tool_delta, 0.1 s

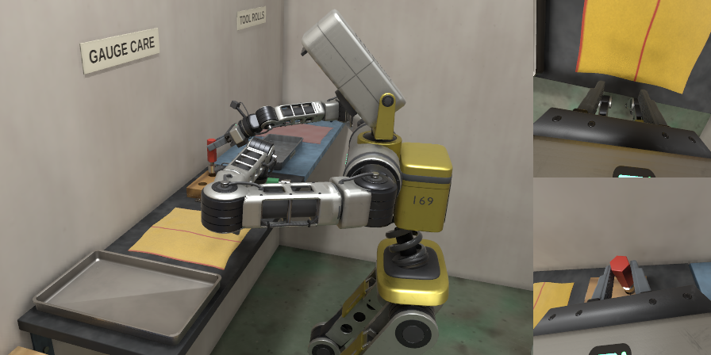R -174 551 1581, -86 50 13, 16 0 99, 30. L -61 615 1151, -23 97 8, 31 0 95, 60. Base. Camera 1553, 0 39 92, 100 -1 0

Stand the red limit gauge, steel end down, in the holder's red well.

R498500501500500500490 L500500500 B500500500
